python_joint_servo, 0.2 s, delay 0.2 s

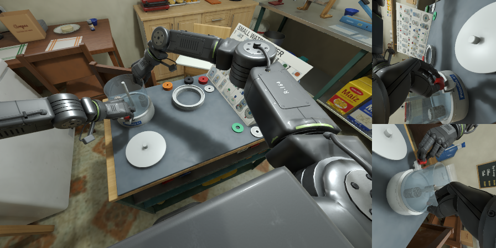R joints 92 23 -95 61 125 -54 -87, 652 -37 159, 41 11 -90, -26 97 0, 0, tips 15 34 104, 22 44 105, 7 44 105, -8 36 47, -18 35 43. L joints 110 41 -126 114 67 -19 -11, 524 64 122, 54 -1 -84, 1 100 -1, 10, tips 10 -31 103, 23 -55 106, 5 -51 102, -9 -36 47, -18 -35 43. Torso joints 692. Base. Head -22 54. Camera 122 -27 533, 55 -22 -81, -37 -93 0
right.servo_j([1.603, 0.397, -1.661, 1.059, 2.183, -0.945, -1.519])
right.gripper.move(0.000)
right.move_thumb(0.015, 0.034, 0.104)
right.move_index(0.022, 0.044, 0.105)
right.move_middle(0.007, 0.044, 0.105)
right.move_ring(-0.008, 0.036, 0.047)
right.move_little(-0.018, 0.035, 0.043)
left.servo_j([1.927, 0.715, -2.193, 1.991, 1.173, -0.325, -0.195])
left.gripper.move(0.010)
left.move_thumb(0.010, -0.031, 0.103)
left.move_index(0.023, -0.055, 0.106)
left.move_middle(0.005, -0.051, 0.102)
left.move_ring(-0.009, -0.036, 0.047)
left.move_little(-0.018, -0.035, 0.043)
torso.move(0.692)
base.move(0.000, 0.000, 0.000)
head.move(-0.379, 0.937)

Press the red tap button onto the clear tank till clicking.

right.servo_j([1.603, 0.395, -1.660, 1.053, 2.183, -0.947, -1.521])
right.move_thumb(0.020, 0.059, 0.091)
right.move_index(0.017, 0.032, 0.099)
right.move_middle(0.004, 0.031, 0.097)
right.move_ring(-0.008, 0.036, 0.046)
right.move_little(-0.018, 0.036, 0.043)
left.servo_j([1.913, 0.713, -2.191, 1.988, 1.160, -0.327, -0.187])
left.gripper.move(0.000)
left.move_thumb(0.016, -0.054, 0.091)
left.move_index(0.018, -0.037, 0.099)
left.move_middle(0.005, -0.043, 0.100)
left.move_ring(-0.009, -0.036, 0.046)
left.move_little(-0.018, -0.034, 0.043)
